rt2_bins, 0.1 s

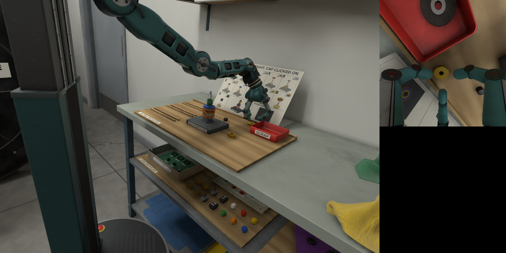R 653 172 44, 0 0 -100, -87 49 0, 46, tips 0 -31 136, 27 15 136, -27 16 137. Base. Camera 153 -738 398, 20 90 -38, 98 -19 6

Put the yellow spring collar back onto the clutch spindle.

0 128 128 125 128 128 128 176 128 128 128 128 128 128 128 128 128 128 128 128
